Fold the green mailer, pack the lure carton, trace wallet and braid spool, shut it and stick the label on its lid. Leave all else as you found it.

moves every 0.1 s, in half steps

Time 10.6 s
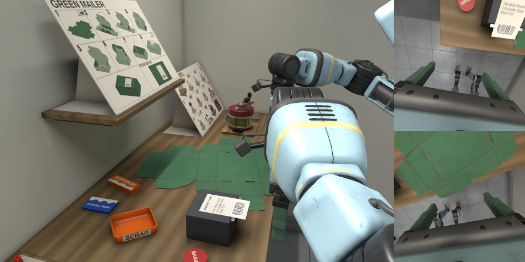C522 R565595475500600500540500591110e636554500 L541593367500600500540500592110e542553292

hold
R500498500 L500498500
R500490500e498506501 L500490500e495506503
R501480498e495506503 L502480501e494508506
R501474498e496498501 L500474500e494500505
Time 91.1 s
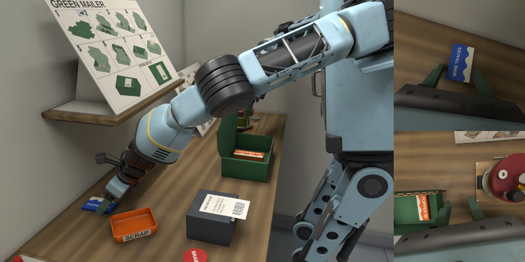C522 R550603547476597508514495599040e601528606 L434631432444581516526500597071e515535394

L489512503
L496504501
hold
L500502500500500500481
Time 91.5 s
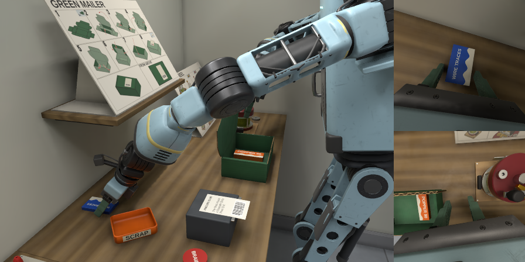C522 R550603547476597508514495599040e601528606 L432632432443581515526500597071e515536398

hold
hold
hold
hold
hold
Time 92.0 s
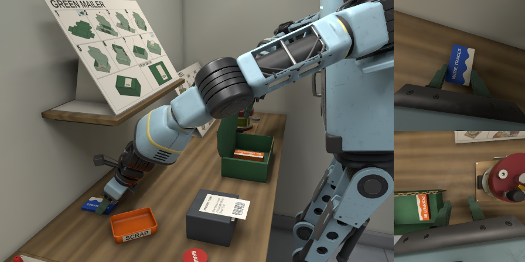C522 R550603547476597508514495599040e601528606 L432632432443581515526500597054e515536398

L521480494
L541460488
L551448484
L561456492500502500500
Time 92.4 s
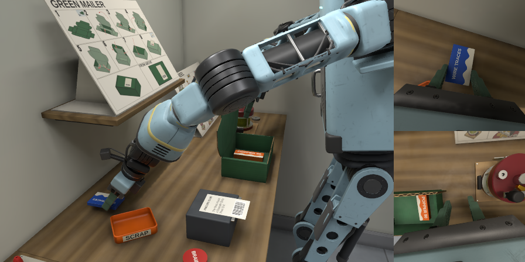C522 R550603547475597508514495599040e601528606 L439626430443581515526500597054e516530385

L569460500500504500500
L577464507501506498500
L584468511501506498500
L591470515501508498500
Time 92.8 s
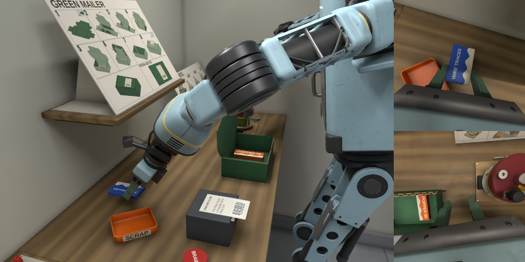C522 R550603547476597508514495599040e601528606 L456618431445581517529500596054e521526371

L598472522499510498500
L601472527499510496500e516488469
L602474529499508496500e513490479
L603476527499506496500e511494485
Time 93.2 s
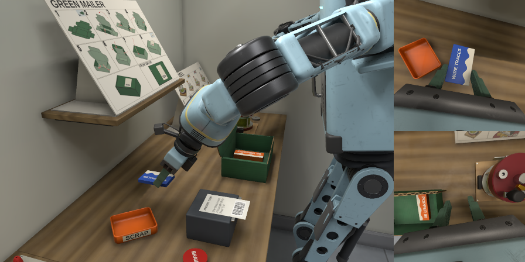C522 R550603547476597508514495599040e601528606 L474612436447582520535500594054e525524364

L603478527498506493500
L599480524497504491500
L600478522494502486500
L601478518488500478500e484492518
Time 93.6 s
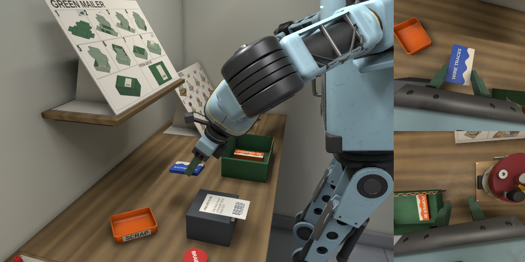C522 R550603547476597508514495599040e601528606 L499606442454586520538499593054e526524363

L606478516478498462500e469482539
L610478515470496447500e459478559
L605478518466496439500e457480573
L597482524468496442500e458490581
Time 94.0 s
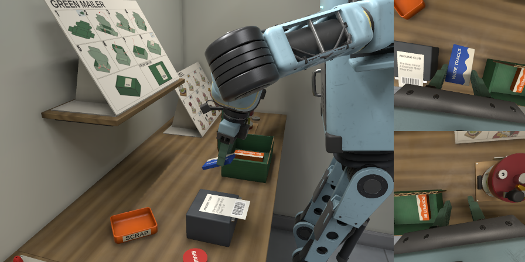C522 R550603547476597508514495599040e601528606 L521602446486599501536504593054e518520374

L576484538476496457500
L557492553485496474500
L544498576501496498500
L540506596511496518500
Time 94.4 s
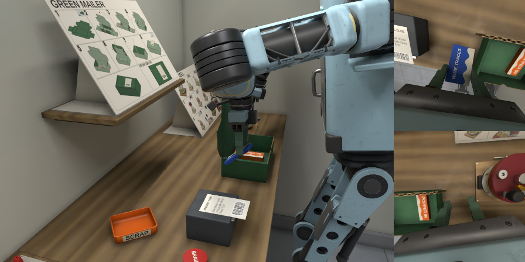C522 R550603547476597508514495599040e601528606 L535600457505599491535507594054e512522391

L539510610519498535500e490530616
L540514615523498542500e501536628
L537516605523498541500e512540619
L529520584521498534500e521542596
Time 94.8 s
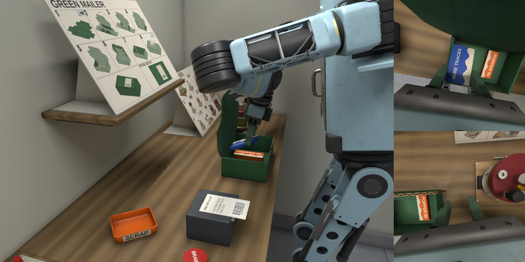C522 R550603547476597508514495599040e601528606 L543602480477597504532503595054e512530417

L516534549514498521500e520538558
L506550521508500509500e516534524
L500574506503500503500e517542505
L500592500e522550503
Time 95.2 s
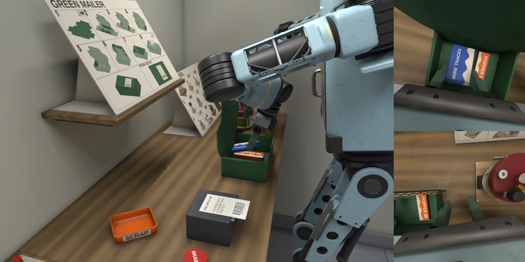C522 R550603547476597508514495599040e601528606 L545613487467594511531500595054e516538425

L501584498e521544500
L500562500e516532501
L498544499e512522502
L500534500
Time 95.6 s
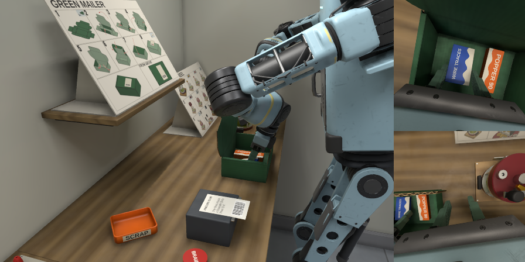C522 R550603547476597508514495599040e601528606 L545628487467594511531500595054e519546425

L500526500
L501520498
L498512499
hold
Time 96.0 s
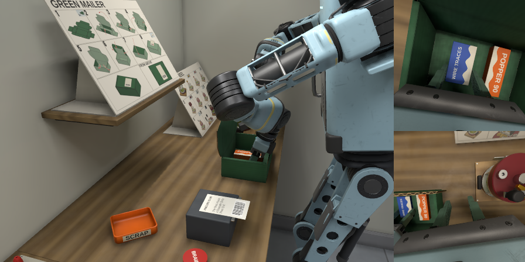C522 R550603547476597508514495599040e601528606 L545632487467594511531500595054e520548425

hold
L500500500
hold
hold
hold
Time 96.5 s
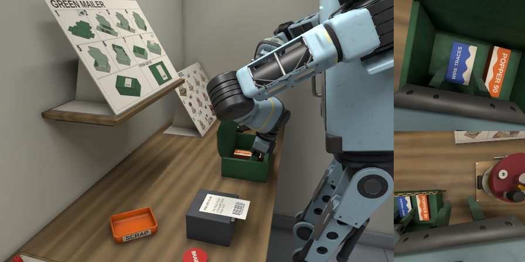C522 R550603547476597508514495599040e601528606 L545632487467594511531500595054e520548425

L500500500500500500513
hold
hold
hold
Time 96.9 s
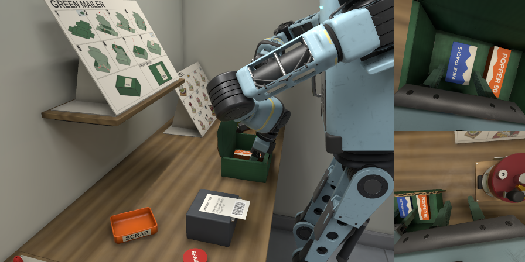C522 R550603547476597508514495599040e601528606 L545632487467594511531500595067e520548425

L500490500
L498464499
L501434498e482466499
L507406496e477452501
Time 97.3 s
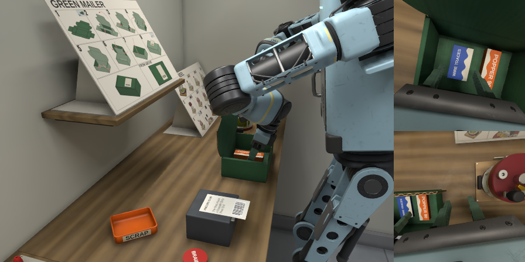C522 R550603547476597508514495599040e601528606 L545622487467594511531500595067e518545425

L514404496e479454502
L515428492499502498500
L512462483497506495500
L500486465495512490500
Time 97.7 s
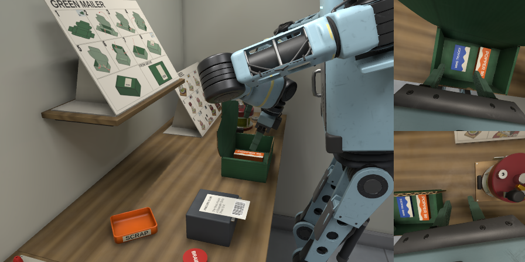C522 R550603547476597508514495599040e601528606 L548609485469594511533500594067e515537424

L492498445493522483508
L484502424491530474500e478452401
L479502406489536467500e484438382
L474500394488542465500e496432371
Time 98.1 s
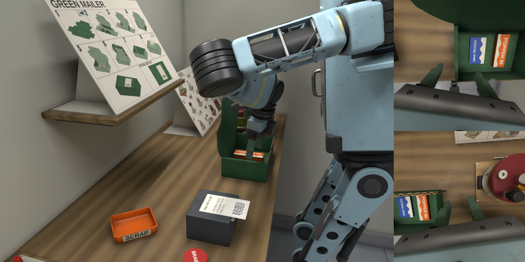C522 R550603547475597508514495599040e601528606 L544609466492599509555497584075e511528404

L471502384490544465500e508434373
L467502381490540465500
L465502383491536468500e531460390
L462498386494532473500e545480393
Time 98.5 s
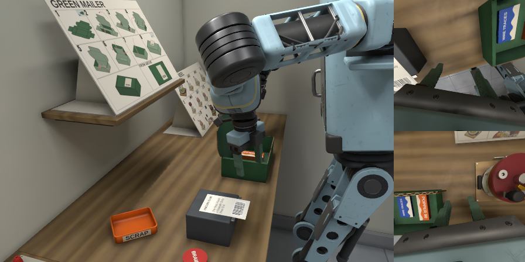C522 R550603547475597508514495599040e601528606 L537609441518598502574486566075e515516378

L464500386496526480500e552494399
L466502393498514487500e558502407
L463502401500504492504
L453498406503498497500
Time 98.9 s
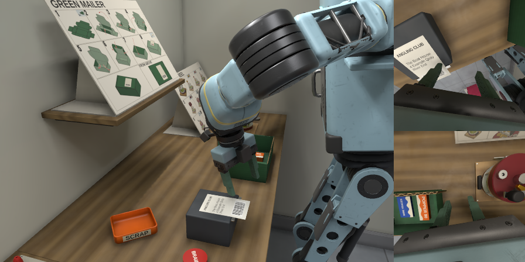C522 R550603547475597508514495599040e601528606 L530609419527596500577478560079e528515357

L444498410504492499505
L435498411504488501500
L432498414506486502500
L432496421505486504500
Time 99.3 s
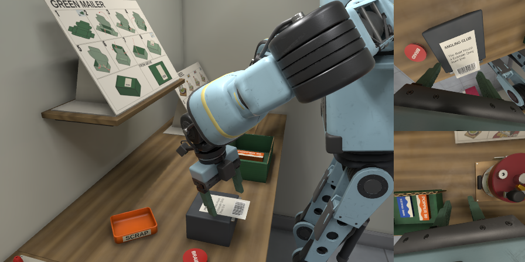C522 R550603547476597508514495599040e601528606 L516608400526596507572476566084e540513346

L435496426506486506500
L443498434506490506500
L449506442505494512503
L458524452504498526500
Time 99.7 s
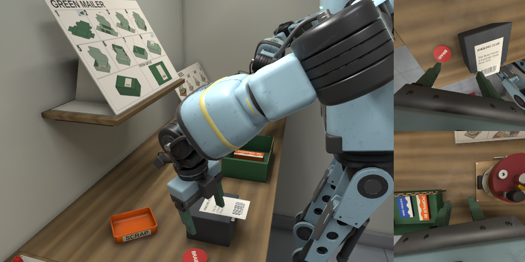C522 R550603547476597508514495599040e601528606 L505609386518598512569479569084e545512342

L465542458503502539500
L473556465501504544500
L480552475500504542500
L491530489501502525500
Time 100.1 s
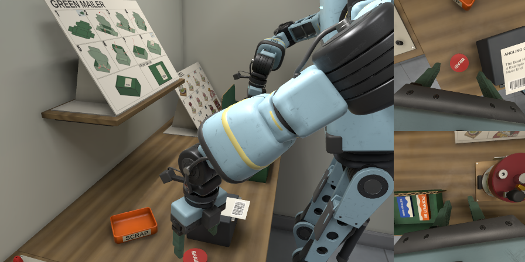C522 R550603547476597508514495599040e601528606 L500619379490599513574499567087e551514338

hold
L499500502
hold
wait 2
L501520504500500500497
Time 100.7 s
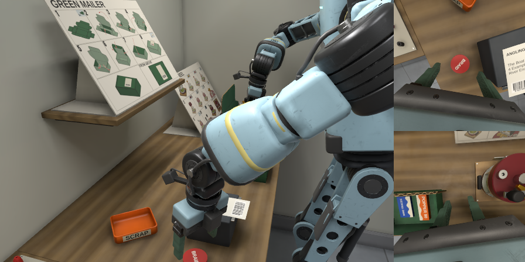C522 R550603547476597508514495599040e601528606 L500619379488598513574500567087e552514338

L500542506500500500485
L500552508
L496548507
L496540505
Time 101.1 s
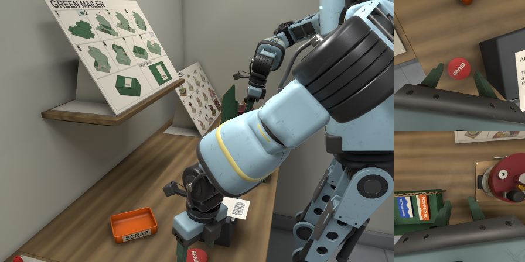C522 R550603547476597508514495599040e601528606 L499629381488598513574500567072e546518342

L497530503
hold
L500504500
hold
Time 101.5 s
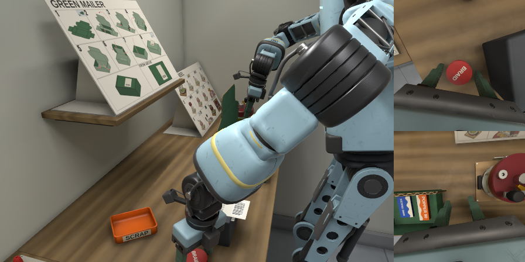C522 R550603547476597508514495599040e601528606 L499633381488598513574500567072e544519344

L500502500500500500481
hold
hold
hold
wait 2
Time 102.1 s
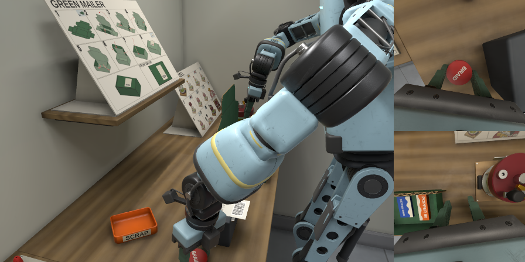C522 R550603547476597508514495599040e601528606 L499633381488598513574500567055e544519344

L502474501
L505444497
L515422492507502496500
L526416489515504492500
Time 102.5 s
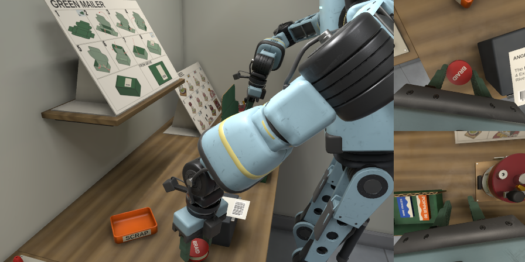C522 R550603547476597508514495599040e601528606 L500623380489598515575498567055e550515339

L530420492515502492500
L530432499511498491500
L528446519501488490500
L526456539492474491500
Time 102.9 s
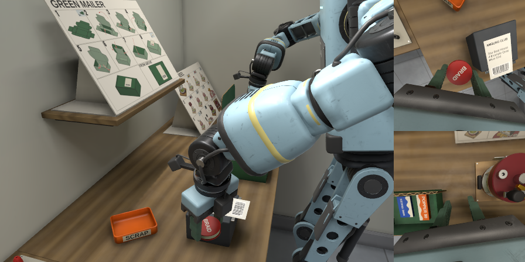C522 R550603547476597508514495599040e601528606 L506609380495597522573489567055e562511333

L526462558485462489500
L531466570481454486500
L533470583479450485500
L536472593477448485500
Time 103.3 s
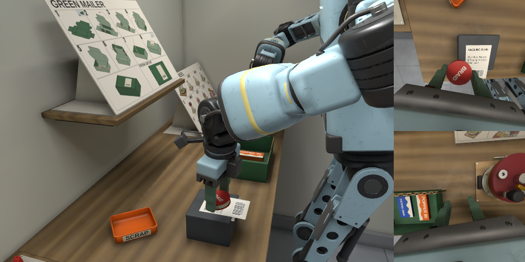C522 R550603547476597508514495599040e601528606 L513600396499600508546493588055e555511336

L538476602477448485500e402508562
L540480608479450485500e395510577
L540482608483458486500e400510588
L539490604488468490500e411514592
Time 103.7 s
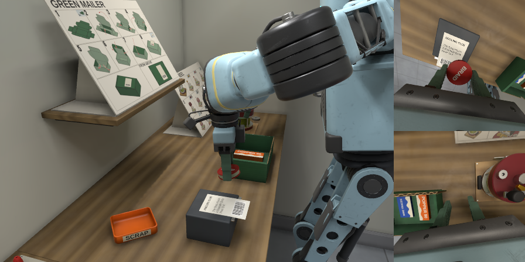C522 R550603547476597508514495599040e601528606 L520596415508600495516504599055e533514352

L534494602493480496500e426512590
L534500600498494499500e440518588
L533502604505504506500e447520592
L536512609505510510500e450524602
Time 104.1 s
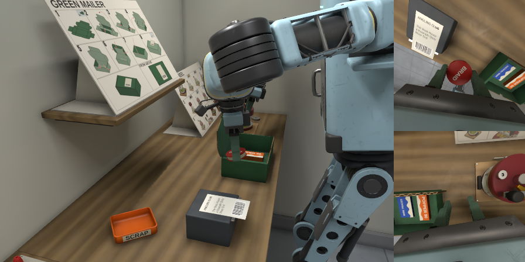C522 R550603547476597508514495599040e601528606 L528595440510599492506507600055e519517371

L533514617507514512500e457528614
L530514620510516516500e467528622
L531522616509518517500e477532623
L531526612509518519500e488532620
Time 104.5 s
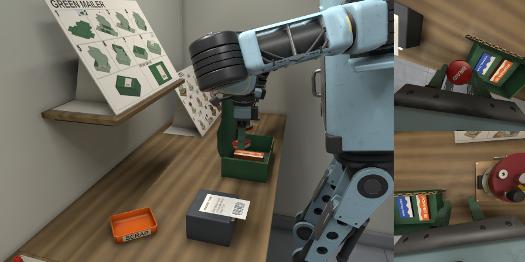C522 R550603547476597508514495599040e601528606 L534599466498600497517503598055e511524397

L527526602509518517500e500530609
L523532589510516516500e507530592
L517536568509514513500
L512536550505510510500
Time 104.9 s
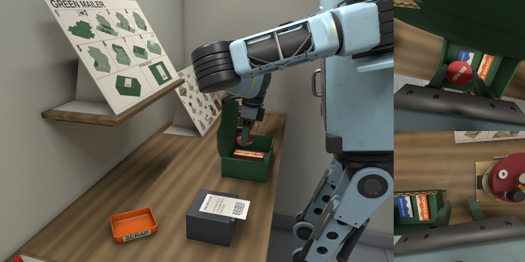C522 R550603547476597508514495599040e601528606 L539606485486599504528501596055e512530418

L506550529503506505500
L503570511
L500576500502500501500e515540505
L500566500e513532504
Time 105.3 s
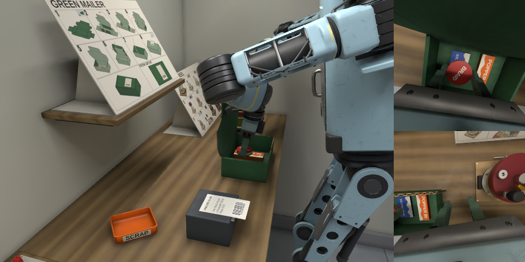C522 R550603547476597508514495599040e601528606 L540619489484599505531500595055e515538422

L500550500
L500536500
L500528500
L500520500
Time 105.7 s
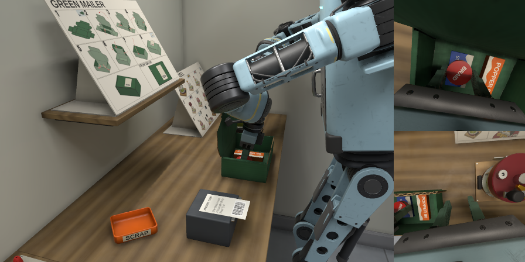C522 R550603547476597508514495599040e601528606 L540628489483598506531500595055e517543423

L500512500
L500506500
hold
hold
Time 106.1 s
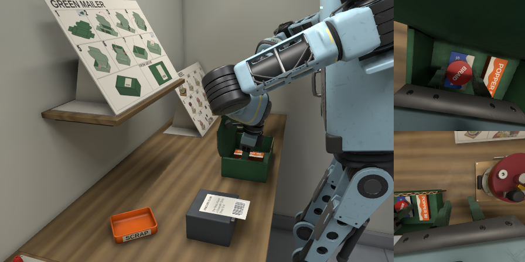C522 R550603547476597508514495599040e601528606 L540630489483598506531500595055e518544423

L500502500500500500513
hold
hold
hold
L500492500
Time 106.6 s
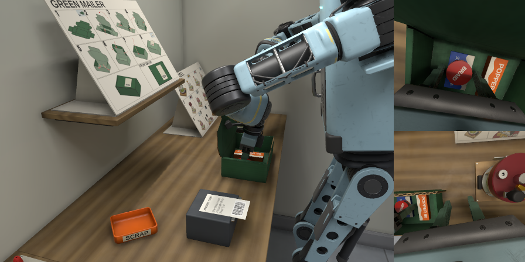C522 R550603547476597508514495599040e601528606 L540630489483598506531500595068e518544423

L501466498
L502440499e484464497
L509420497e480454498
L516410495e482454499
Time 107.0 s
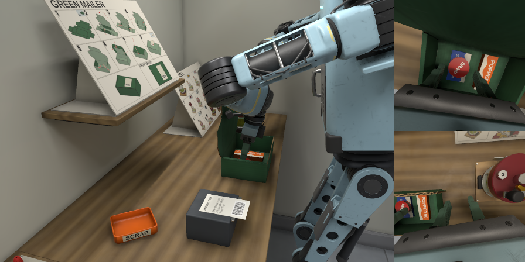C522 R550603547475597508514495599040e601528606 L541618489483598506531499595068e515538422

L514410494e482456497
L507414498e485454500
L502428499
L500442500
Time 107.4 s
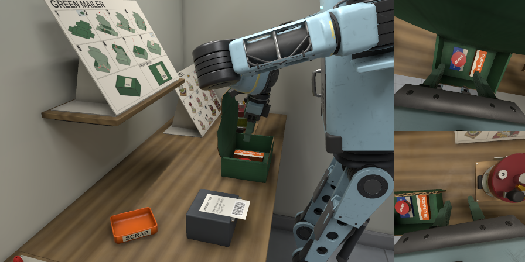C522 R550603547475597508514495599040e601528606 L543600488483598506531499595068e512528422

L500468500
L500490500
hold
hold
B499500500
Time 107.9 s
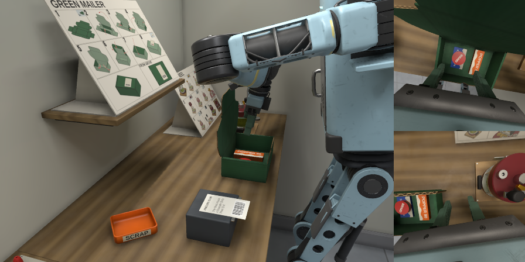C522 R550603547476597508514495599040e601528606 L543596488483598506531500595068e511526421

B491500500
B477501500
B462501500
B450501500
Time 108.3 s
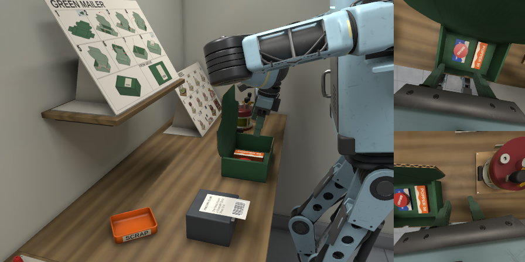C522 R560603543476597508514495599040e609528603 L553596484484599506531500595068e519526418

B442502500
B440502499
B443502499
B451501500
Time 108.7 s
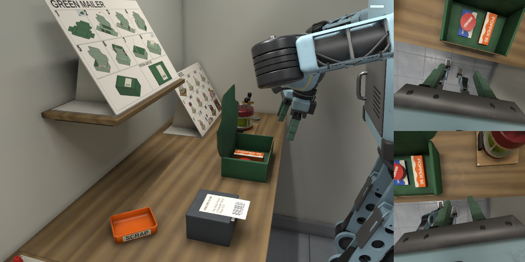C522 R584603535475597508515495599040e633528595 L578596476483598506531500595068e543526410

B462501500
B476501500
hold
hold
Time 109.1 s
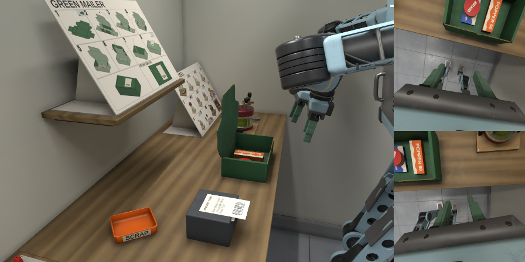C522 R593602532475597508515495599040e644528591 L586596472483598506531500595068e554526406

hold
hold
hold
hold
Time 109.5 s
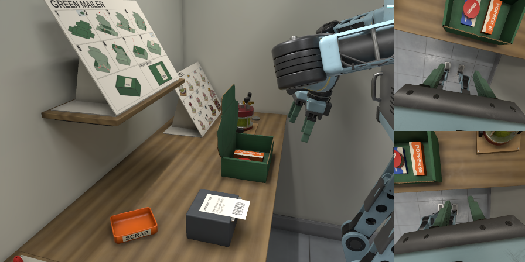C522 R592603532476597508515495599040e643528591 L585596473483598506531500595068e553526407

hold
hold
R479486506498502506492 L483482507500514494495
R458472514496504513487 L465462512499528489491
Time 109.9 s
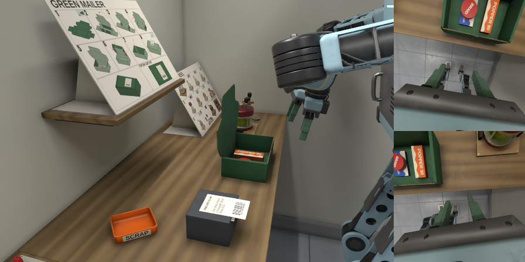C522 R589601533473596508516497599040e643528591 L583594474487599507537499593059e553525406

R440460519496504520500 L451448516500538485500
R435458520495504522480 L449444518501544484500
R431456521495504524500 L444440520502546486500
R428458524495504524477e501482504 L440442519505546491495
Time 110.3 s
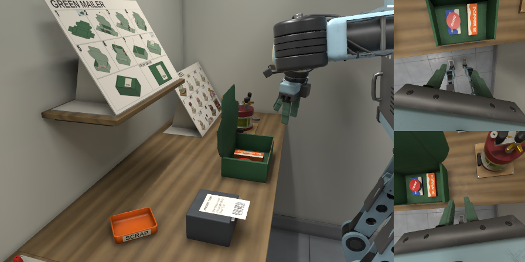C522 R577593537460591505518502598023e645525593 L573583477498600509561494579059e551516399

R426460523495504524500 L437438521508548494500
R426464523495506524495 L431434521511550497500
R424468523493506523500 L427432521515552500500
R422470524494506525491 L422430522516554503492e499472491
